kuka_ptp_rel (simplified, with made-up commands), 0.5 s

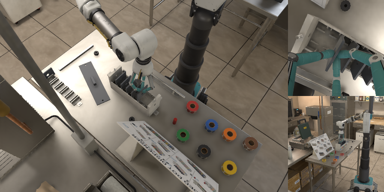R joints 62 44 -80 111 -115 86 -11, 421 -105 120, 6 2 -100, -21 -98 -3, 2, tips 0 -10 199, 5 4 199, -5 4 199. Torso joints 536. Base. Camera 871 145 998, -43 -23 -88, -49 87 1

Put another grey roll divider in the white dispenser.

PTP_REL {A1 -0.25, A2 -0.21, A3 0.32, A4 -2.48, A5 2.20, A6 -0.42, A7 -2.25}
GRIP(0.0)
